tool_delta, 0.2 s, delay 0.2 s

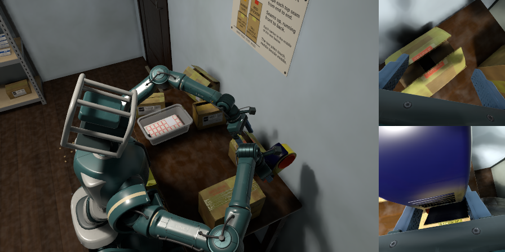R 274 920 610, 44 88 20, 42 -1 -91, 58. L 240 954 812, 49 84 -22, -41 0 -91, 100. Base. Camera 1895, -1 73 68, 100 2 0

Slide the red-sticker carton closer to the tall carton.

R500500500500500500490 L505476504504500494500 B500500500
